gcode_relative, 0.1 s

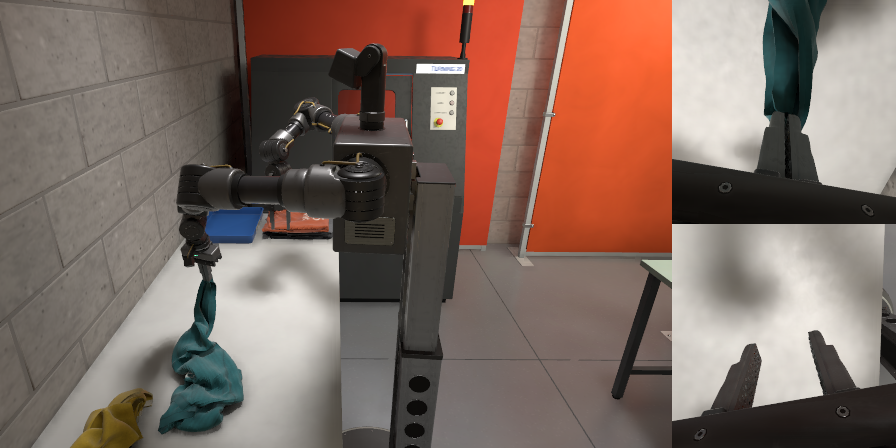R 376 -378 272, 0 0 -100, -99 -10 0, 46. L 553 -68 221, -1 -24 -97, 97 -23 5, 2. Base. Camera 49 1152 934, 7 -92 -39, -100 -8 1

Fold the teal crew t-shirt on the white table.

T2 G91 G1 X0.0 Y0.0 Z0.0 A0.0 B0.0 C0.0 S0.0
M100 (base) 0.0 0.0 -3.1
